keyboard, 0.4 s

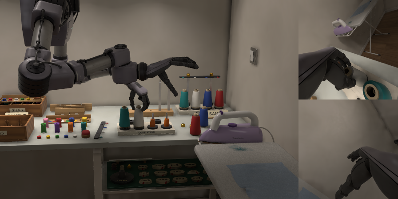R 127 285 1312, 82 57 -10, 58 -81 10, 96, tips 15 -12 123, 26 105 124, 5 106 125, -16 106 122, -40 102 103. L -51 565 1900, 0 100 1, -92 -1 40, 40, tips 15 -18 124, 23 -72 125, 5 -72 125, -12 -43 55, -28 -40 50. Base. Camera 704, 0 26 96, 100 -1 0

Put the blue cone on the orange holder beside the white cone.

L> d45 r31 w15 z23 thumb 0 11 0 index 1 -15 0 middle 0 -14 0 ring 0 3 7 little 0 1 4
